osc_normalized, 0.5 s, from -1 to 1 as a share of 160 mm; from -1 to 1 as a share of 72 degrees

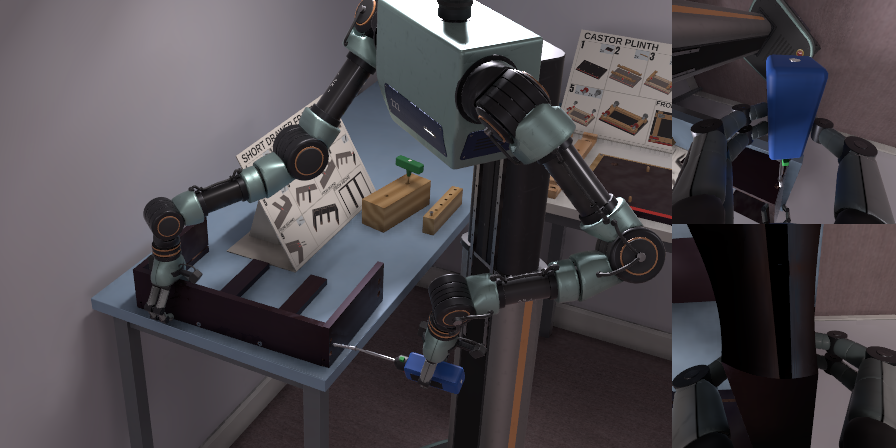R 568 -231 10, 0 0 -100, 78 63 0, 35, tips 0 -27 129, 12 26 131, -12 26 131. L 198 238 74, -9 -36 -93, 74 61 -30, 35, tips 0 30 146, 12 -23 144, -12 -22 144. Base. Camera 986 1513 1270, -36 -78 -51, -91 42 0

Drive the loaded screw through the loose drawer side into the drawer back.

[-0.056, 0.004, -0.109, -0.004, 0.015, 0.000, 0.43, 0.000, 0.000, 0.000, 0.000, 0.000, 0.000, 0.000, 0.000, 0.000, -0.004, 0.003, 0.001, 0.000, 0.000, 0.000, 0.68, 0.000, 0.000, 0.000, 0.000, 0.000, 0.000, 0.000, 0.000, 0.000, 0.000, 0.000, 0.000]
